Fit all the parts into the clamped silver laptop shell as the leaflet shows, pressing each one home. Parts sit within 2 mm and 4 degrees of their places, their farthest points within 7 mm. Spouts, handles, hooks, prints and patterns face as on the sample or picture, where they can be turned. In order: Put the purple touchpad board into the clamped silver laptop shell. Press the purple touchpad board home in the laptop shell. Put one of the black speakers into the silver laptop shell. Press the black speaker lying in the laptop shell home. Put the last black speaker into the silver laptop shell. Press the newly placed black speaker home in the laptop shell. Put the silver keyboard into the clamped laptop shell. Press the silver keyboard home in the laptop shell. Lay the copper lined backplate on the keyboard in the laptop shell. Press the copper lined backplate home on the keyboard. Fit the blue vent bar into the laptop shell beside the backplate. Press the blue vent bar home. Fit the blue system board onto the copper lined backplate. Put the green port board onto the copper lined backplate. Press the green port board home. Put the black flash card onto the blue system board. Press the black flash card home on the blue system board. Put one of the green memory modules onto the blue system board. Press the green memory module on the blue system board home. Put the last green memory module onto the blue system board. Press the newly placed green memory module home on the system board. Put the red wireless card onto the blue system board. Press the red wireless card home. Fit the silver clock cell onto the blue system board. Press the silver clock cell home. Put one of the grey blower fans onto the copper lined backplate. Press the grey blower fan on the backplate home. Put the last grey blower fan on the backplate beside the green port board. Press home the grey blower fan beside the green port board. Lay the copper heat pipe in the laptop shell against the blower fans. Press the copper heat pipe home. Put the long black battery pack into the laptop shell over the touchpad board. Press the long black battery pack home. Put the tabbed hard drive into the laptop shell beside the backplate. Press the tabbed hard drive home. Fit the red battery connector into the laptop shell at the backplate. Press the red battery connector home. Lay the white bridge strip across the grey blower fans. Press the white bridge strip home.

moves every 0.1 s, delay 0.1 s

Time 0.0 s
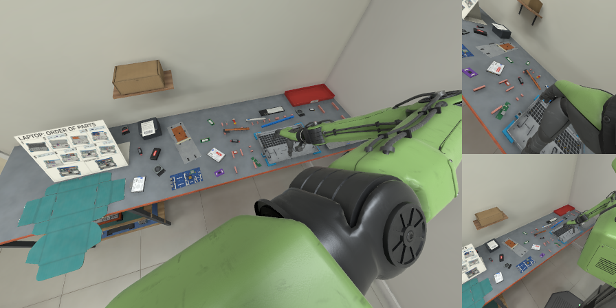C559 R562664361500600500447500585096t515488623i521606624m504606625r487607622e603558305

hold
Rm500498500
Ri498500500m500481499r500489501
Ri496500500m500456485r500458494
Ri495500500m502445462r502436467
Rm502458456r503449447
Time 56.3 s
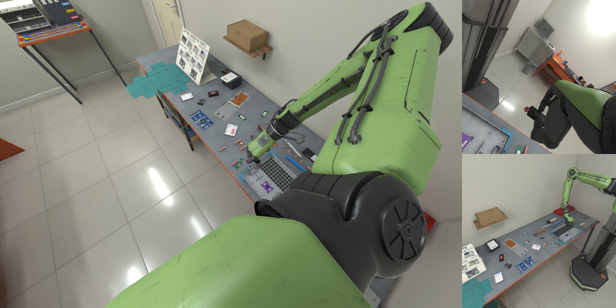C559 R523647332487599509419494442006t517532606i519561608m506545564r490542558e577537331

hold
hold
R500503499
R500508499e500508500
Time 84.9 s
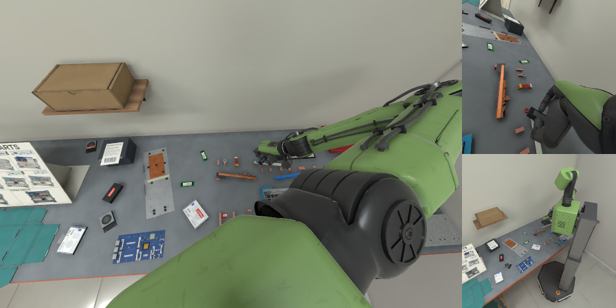C559 R535658336498600495424502565006t518532606i518562609m506545564r490543557e601555308

B496499482
B493500468
R501500499 B491500456
B489500446
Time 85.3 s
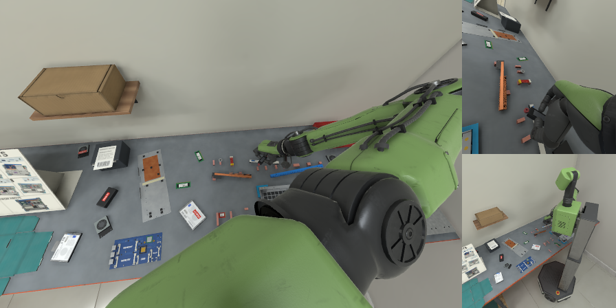C559 R534658337498600495424502565006t518532606i518562609m506545564r490543557e601555309

Ri501495497 B487500437
R501500499 B485500429
B483501422
B483501416
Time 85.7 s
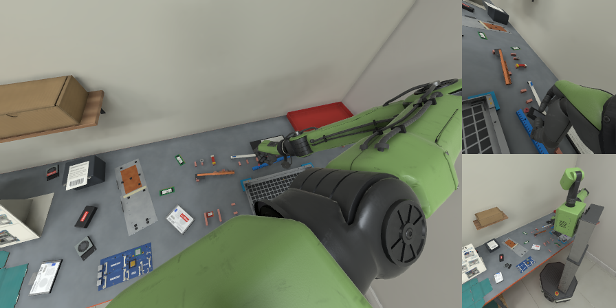C559 R535658337498600495424502565006t518532606i518562609m506545564r490543557e601555309

B482501414
B482501414
B482501414
B483501416
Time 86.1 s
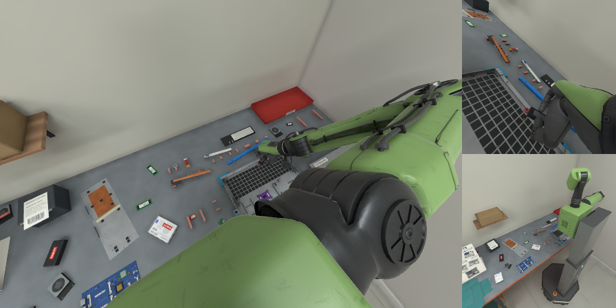C559 R534658337498600495424502565006t518532606i518562609m506545564r490543557e601555309

B483501421
B484501428
B486501436
B489500446
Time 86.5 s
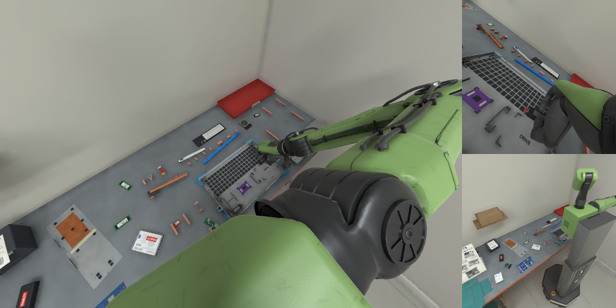C559 R534658337498600495424502565006t518532606i518562609m506545564r490543557e601555309

B491500457
B493500470
B496500482
R499499500
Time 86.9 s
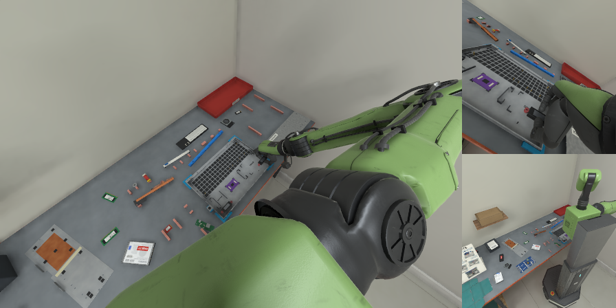C559 R534658337498600495424502565006t518532606i518562609m506545564r490543557e600555310

R498499501
hold
Rt500502499i501494497
hold
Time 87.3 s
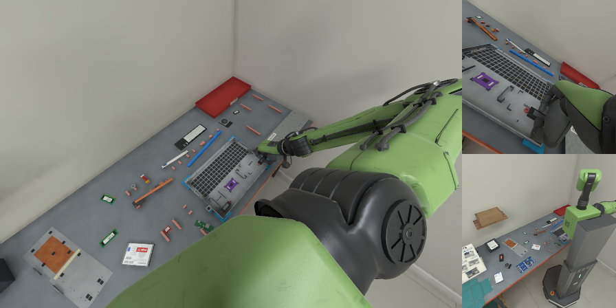C559 R534658337498600495424502565006t518532606i518562609m506545564r490543557e601555309

hold
hold
hold
R500504500e500504500
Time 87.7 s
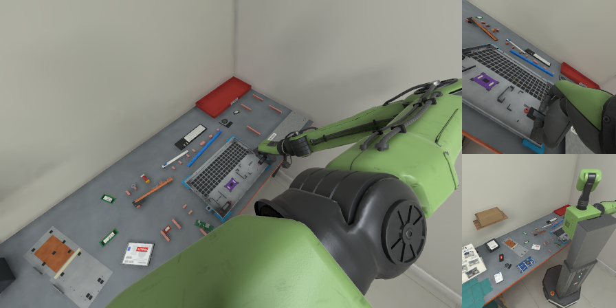C559 R534658337498600495424502565006t518532607i518561608m506545564r490543557e601555309

R500511500e500512500
R500520500e501519499
R499523500e500523500
R499521500e499521501
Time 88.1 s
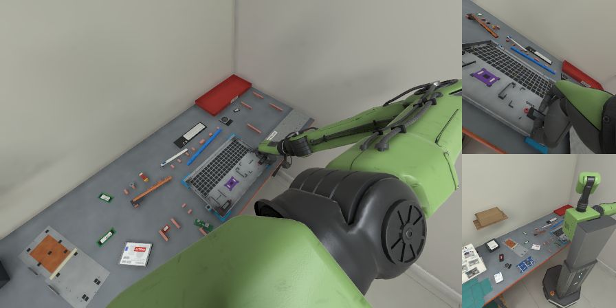C559 R534658337498600495424502565006t518532607i518561608m506545564r490543557e601554309

R499514500e499514501
R499505500
hold
hold
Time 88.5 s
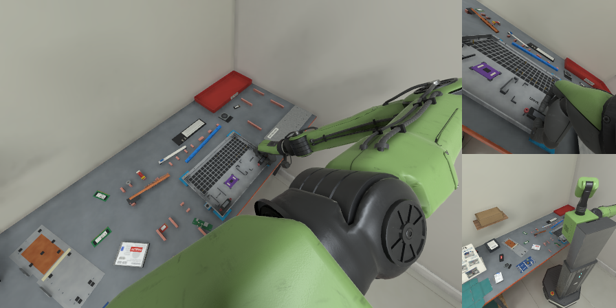C559 R534658337498600495424502565006t518532607i518561608m506545564r490543557e601555309

hold
hold
R502502499499499500500
R503503499498499500500
R502502499498499500500
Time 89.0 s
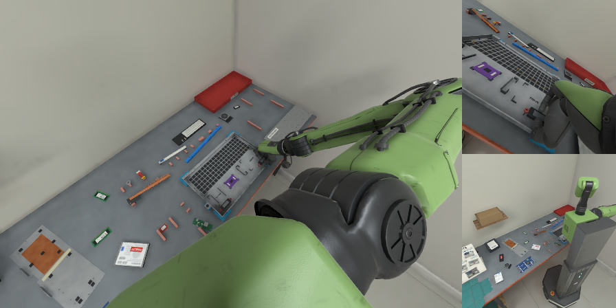C559 R535658337498600494424502565006t518531607i518561608m506545564r490543557e601555310

hold
R500500500
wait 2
R500503500e499502501
R500507500e499506501
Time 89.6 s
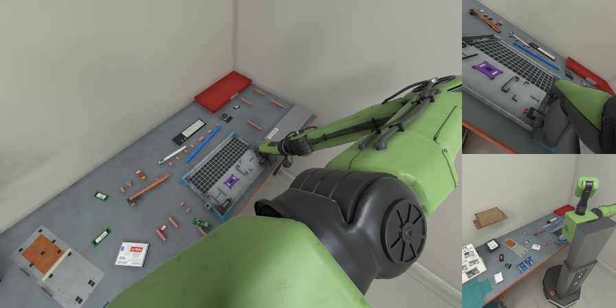C559 R535659336498600493424503564006t518531607i518561608m506545564r490543557e600554310

R500508500e499507501
hold
hold
hold
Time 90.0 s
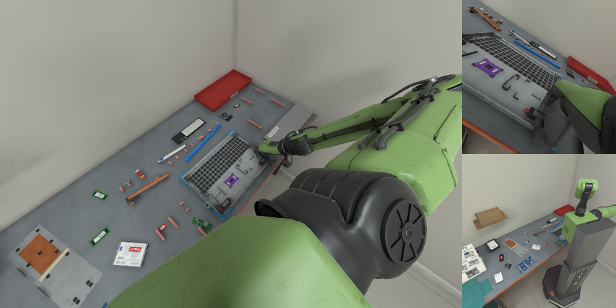C559 R535658337498600493424503564007t518532606i518561608m506545564r490543557e600554311

Rt500502499i501497498
Rt500501500i500499500
Rt500499500i500501500
Rt500497500i500503500
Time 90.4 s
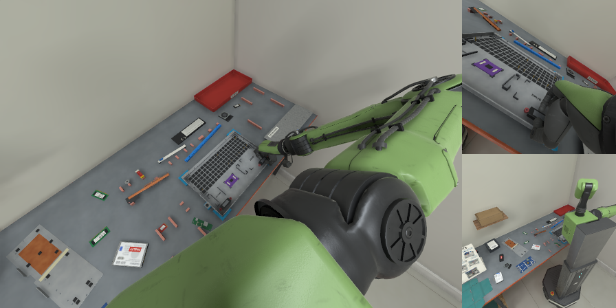C559 R535659336498600492424503564007t518532606i518561608m506545564r490543557e600554311

Rt500495501i500504500
Ri499504500
Rt499496501
Rt499496500
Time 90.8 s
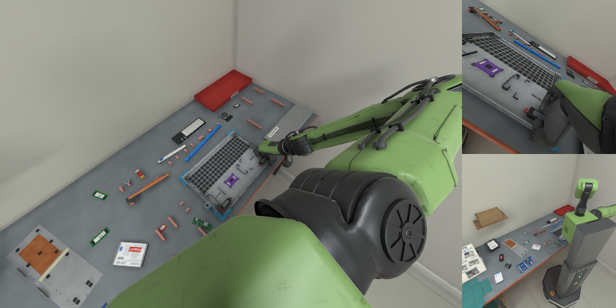C559 R535659336498600492424503564011t518529606i518565608m506545564r490543557e600554310

hold
Rt500497501
R500501500500500500500t500497501
hold
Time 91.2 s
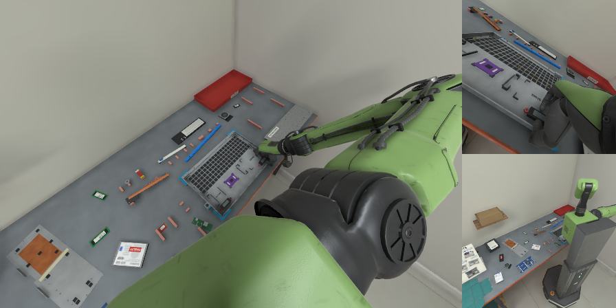C559 R535659336498600492424503564014t518527605i517566608m506545564r490543557e600554310

Rt500497502
R501499499t500498502
R501494499e501494498
R501486499t500497502e501487498
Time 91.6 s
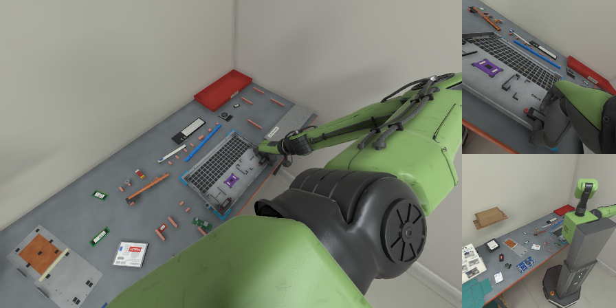C559 R535659336498600492424504564015t518526607i517566608m506545564r490543557e600554311

R500481500t500500501i500501500m500499503r500499502e501482499
R500482500t500502500m500499505r500499505e501483499
R500490500t500503499m500500506r500499505e500490499
Ri500500499m500500506r500499505
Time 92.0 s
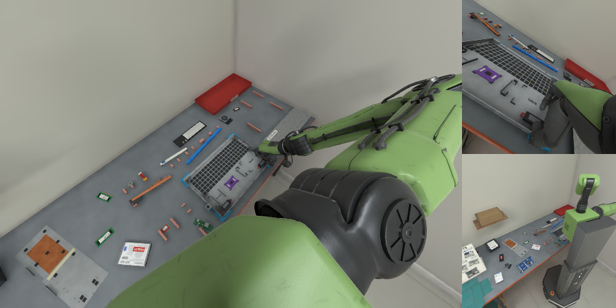C559 R535659337498600492424503564014t518526607i517567608m506544569r490542561e600554311

Rm500500505r500499504
Ri500499500r500499503
Rm500500502r500499502
hold
Rt507504502i500505503m500500502r500500501
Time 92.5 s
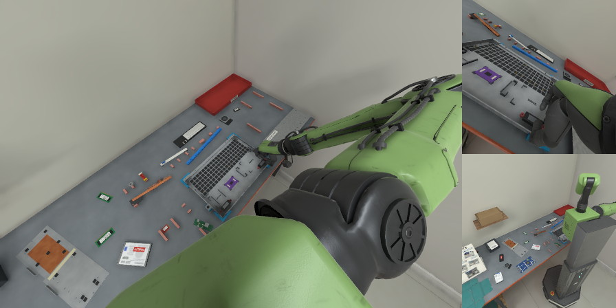C559 R535659336498600492424503564013t518527606i517567608m506544574r490540566e600554310

Rt531519501i499528509m499504523r500500513
Rt545538492i501554504m497540550r498517542
Rt540553478i506564488m497594536r494565551
Rt515557467i510548480m499600506r493596523
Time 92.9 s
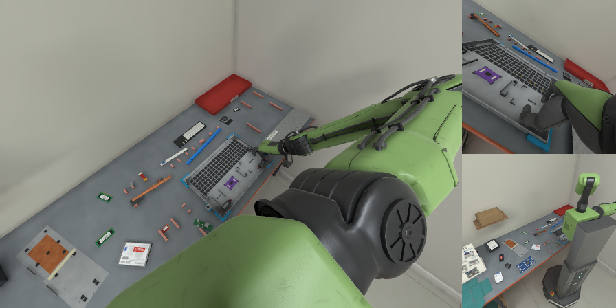C559 R535659336498600492424503564018t556552606i517607617m504561615r489545595e600554310

Rt490544472i508521487r495588489
Rt488523482i505506495r499539484
Rt491505498i499496504r500511491
Rt498489508i492469522m500475514r500483511
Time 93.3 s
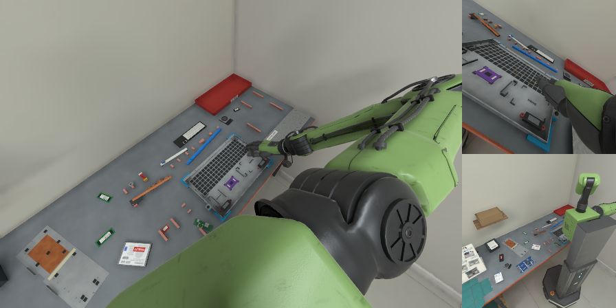C559 R535659336498600492424503564026t558603573i526640601m504648607r483638604e600554310

Rt493474515i491435528m500421512r503441515
Rt482461511i494418518m502401475r506408487
Rt469455499i499437504m502427455r506423454
Rt474467494i501467496r504461450
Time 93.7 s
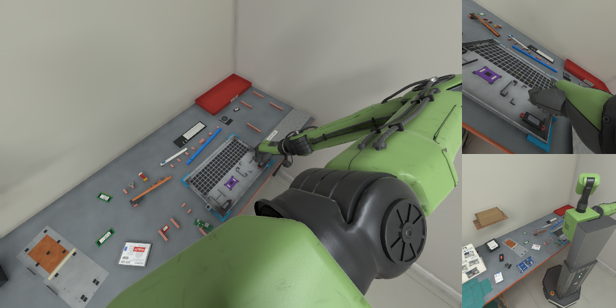C559 R535659336498600492424503564000t539566587i517560627m505548593r489548595e600554310

Rt483479495i501490498
Rt492492497i500497499m501499493r500499491
hold
R500503500t499499499r500500498e500504500
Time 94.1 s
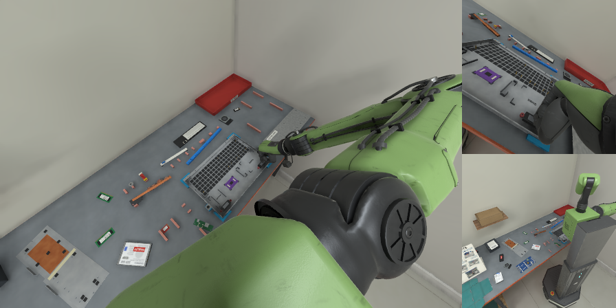C559 R535659336498600492424503564000t523545581i517548625m506544575r490540567e600554310

R500509500t499499499m500500499e500510500
R499515500t499500499e500515500
R499513500e500514501
R501509499i500502501
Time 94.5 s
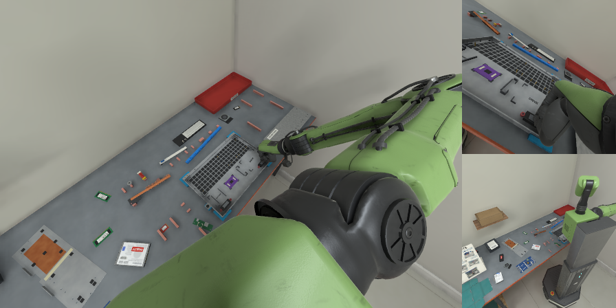C559 R534657338498600493424503564000t522543581i518541622m506544574r490540566e599553312

Rt499501500i499508503
Ri498510504
hold
Ri498512504
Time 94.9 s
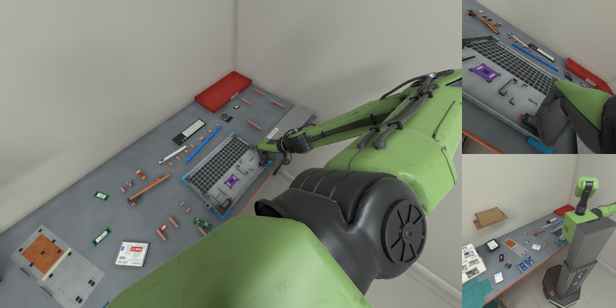C559 R534657338498600493423503564000t521543581i519539621m506544574r490540566e599553312

Ri498514505
R505508495i497515505
R504509496i497516505
R505509495
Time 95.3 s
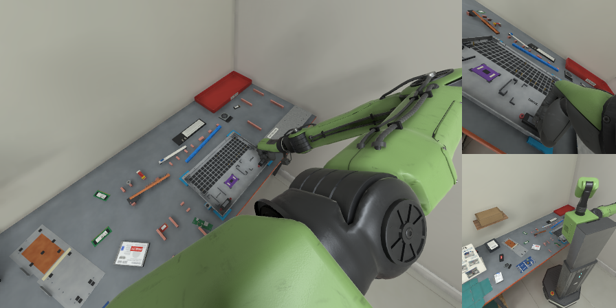C559 R534657339498600493423503564000t521543581i519539621m506544574r490540566e599552313

Ri497518506
Ri496521507
Ri496522507
Ri496523507
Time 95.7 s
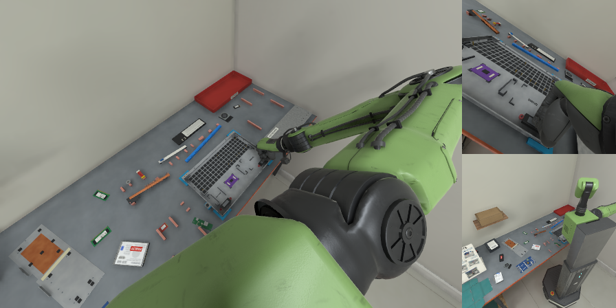C559 R533657339498600493423503564000t521543581i519538620m506544574r490540566e598552314

hold
R507504493e508504490
R506496494i496526508e508497489
R505486495i495527507e507489491
R503478498i496524505e504481494
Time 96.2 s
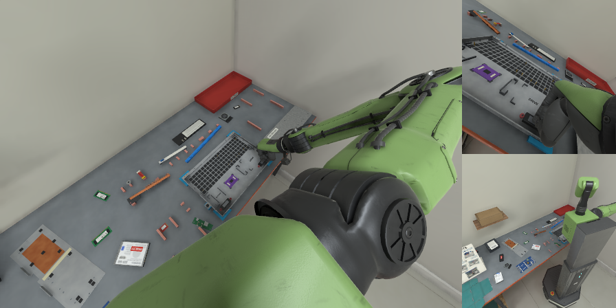C559 R534658337498600492423504564000t521544581i518545623m506544574r490540566e599552313

R502474498i500499500e502477498
R501477499i502485497e502478497
R501484499i503482496e501485498
Ri502489497
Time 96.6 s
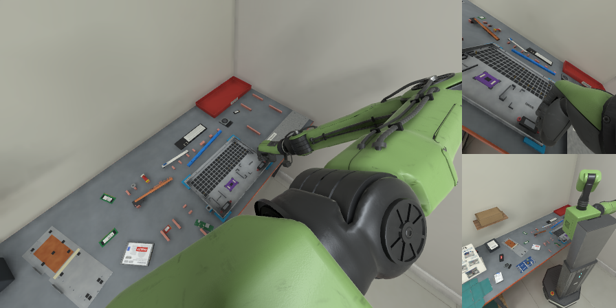C559 R535658337498600492424503564000t521544580i516555627m506544574r490540566e600553311

hold
Ri500499500
Ri500498500
Ri500499500
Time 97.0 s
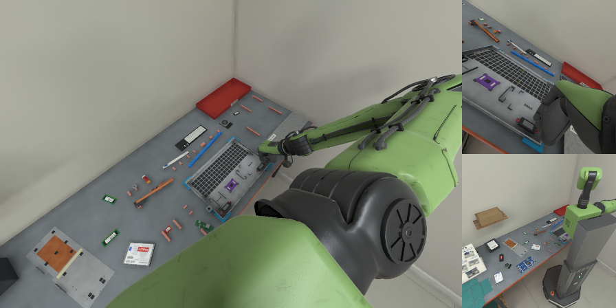C559 R535659336498600492424503564000t521544580i517548625m506544574r490540566e600554310

Rt500500501i500502501
Rt499499515i498516504
Rt497484537i497536504
Rt495456541i498547500
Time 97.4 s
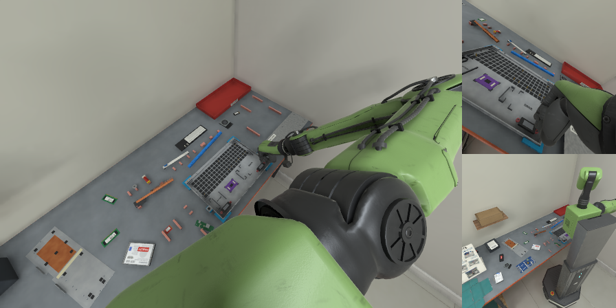C559 R535659336498600492424503564000t520542597i515563628m506544574r490540566e600554310

R500500500t496450528i500542496
Rt498459508i501526495
Rt499480498
hold
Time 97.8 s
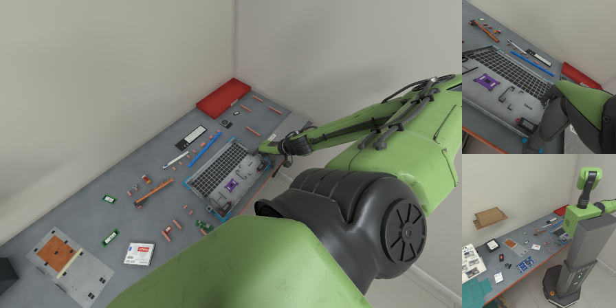C559 R535659336498600492424503564069t516491624i515605624m506544574r490540566e600554310

hold
R506502509501500500500t500510501i500492502
R513504519501501501500t500515501i500489502
R521505529502502501500t500516497i500488501
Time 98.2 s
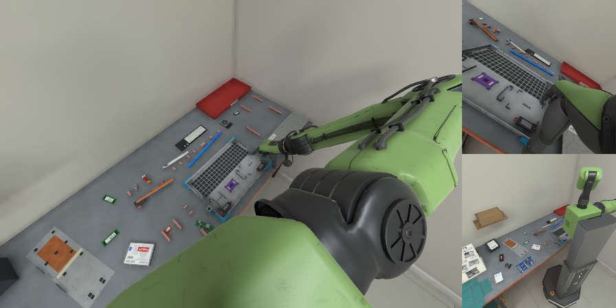C559 R537659340498600493424502565059t515497624i516598626m506544574r490540566e600554310

R527504535503502501500t500512491i500489495
R532502538503502501500t501513483i500490490
R534500537503503501500i500488483
R535498535503503501500t501511491i501489487
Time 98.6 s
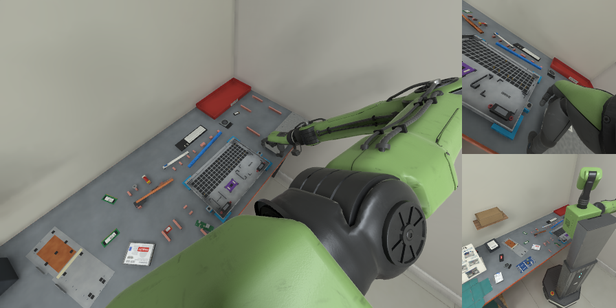C559 R549660355496600497426499567034t517515610i516582616m506544574r490540566e601555309

R537496533503503501500t500511497i501490492
R539494532503503501500t501510499i501490498
R540493530504504501500t501509499i501489499
R541491527504504500500i501489500
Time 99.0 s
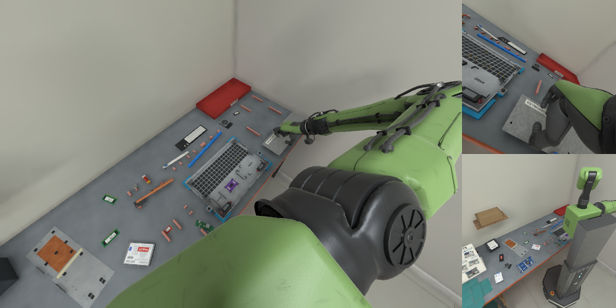C559 R565658368494600502429494570015t517526607i517569608m506544574r490540566e602556308

R541489524503503500500t500504500i500495500
R535490519503503500500t500504500i500496500
R526492513t500499499i501495498m500500499r500500499
R514495507t500498500i500499500m499500500r500501500
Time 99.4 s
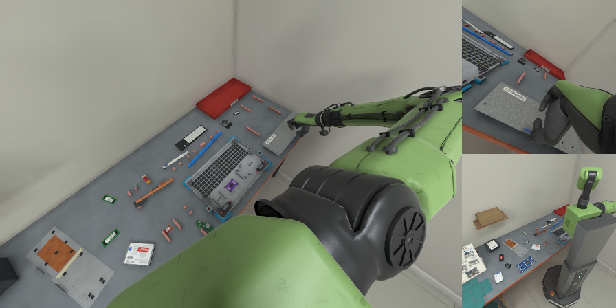C559 R579654376494600506432491573007t518531606i518562608m506544574r490540566e602557307

R505498503t500500499i500498499m499500500
R500500501500501500500t500508497i501493497m500500498r500500498
Rt500501500i500499500m501500500r500499500
Rt500500501i499503501m500500501
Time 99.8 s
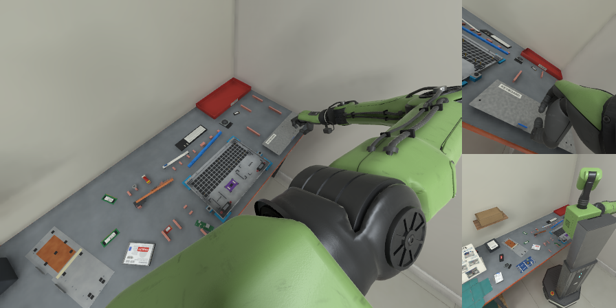C559 R581653377494600506433491573001t518534604i519557606m506544573r490540565e602557307

Rt500498502i499505502m500500502r500500502
R499505499e500505499
R499513499e500513499
R500521500e501521499
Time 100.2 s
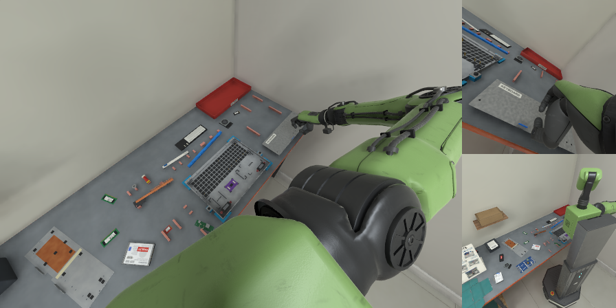C559 R581654377494600506433491574005t517532606i518562608m506544574r490540566e602557307

R500526501e500524499
R500526501e500525499
R500521501e500522501
R500512501e500513501
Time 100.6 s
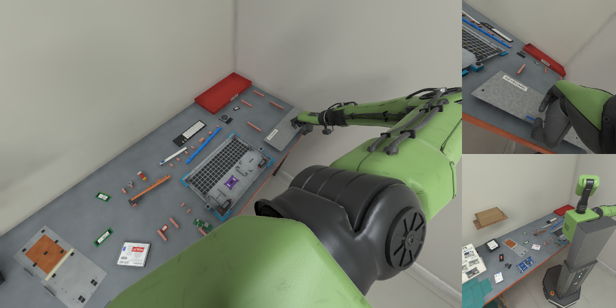C559 R581654377494600506433491574005t517532606i518562608m506544574r490540566e602556306

hold
hold
hold
hold
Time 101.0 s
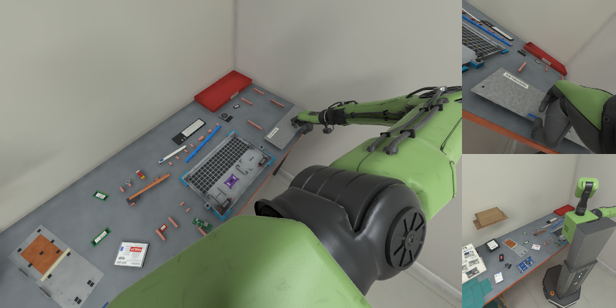C559 R581653377494600506433491574005t517532606i518562608m506544574r490540566e602557307

hold
R500501499500499500500
R500501498
hold
hold
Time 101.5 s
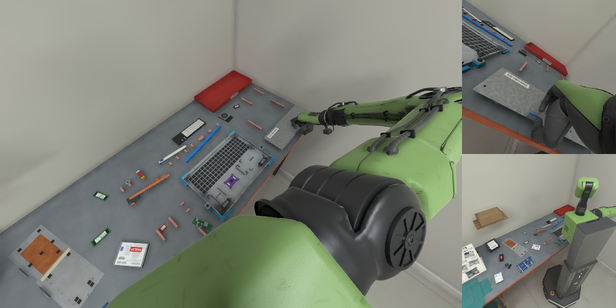C559 R581654377494600506432491573005t517532606i518562608m506544574r490540566e602558307

hold
R500502500
R500507500e500507500
R500512500e500512500
R500512500e500512500
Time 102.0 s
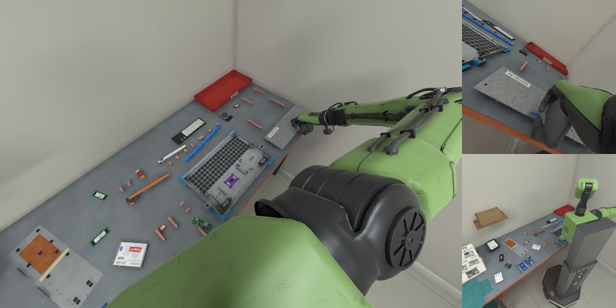C559 R581654377494600506432491573005t517532606i518562608m506544574r490540566e603558307

hold
hold
hold
hold
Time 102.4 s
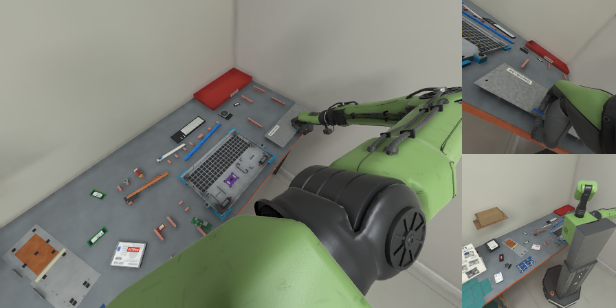C559 R581654377494600506432491573005t517532606i518562608m506544574r490540566e603558307

hold
Rt500505500i501495500
hold
hold
Ri500495500
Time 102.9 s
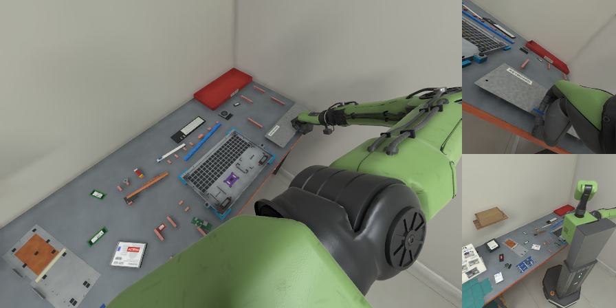C559 R581654377494600506432491573000t518537606i519557608m506544574r490540566e603558307

Ri500495500
Rt500501500i500495500
Rt500502500i500501500
Rt500504500i500502500
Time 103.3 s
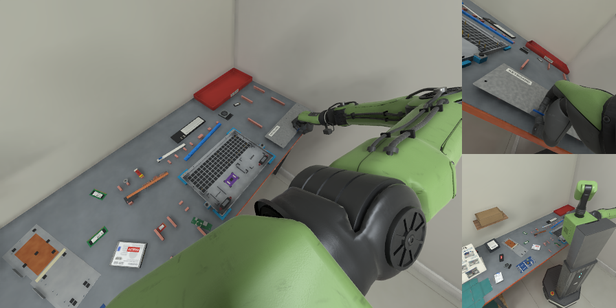C559 R581654377494600506432491573000t517538607i519553608m506543574r490540566e603558306

Rt500504500
Rt500502500i500499500
Rt500501498i500497498m500500499r500500499
Rt501503497i501494497m500500497r500500497
Rt501505496i501494496
